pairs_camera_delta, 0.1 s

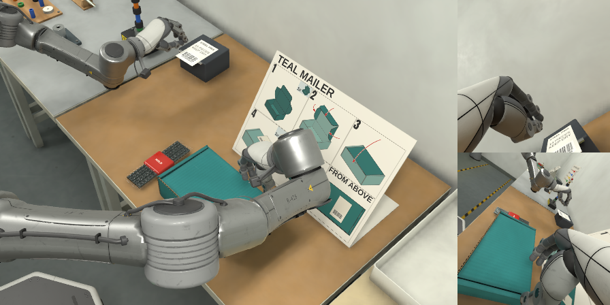R 62 73 1146, 0 68 73, -46 -65 60, 56, tips 13 15 134, 25 87 135, 7 88 135, -12 88 131. L -141 -332 1519, 53 2 84, -44 86 26, 0, tips 18 -45 133, 25 -56 135, 7 -55 135, -11 -55 131. Base. Camera 1047, 0 -67 -74

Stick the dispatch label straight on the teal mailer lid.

R: position x=+0 y=+0 z=+0 grip=-8 thumb thumb_x=+1 thumb_y=+5 thumb_z=+0 index index_x=+0 index_y=-6 index_z=+0 middle middle_x=+0 middle_y=-5 middle_z=+0 ring ring_x=+0 ring_y=-5 ring_z=+0 | L: position x=-4 y=+12 z=+8 thumb thumb_x=+0 thumb_y=+3 thumb_z=+0 index index_x=+0 index_y=-3 index_z=+0 middle middle_x=+0 middle_y=-5 middle_z=+0 ring ring_x=+0 ring_y=-5 ring_z=+1
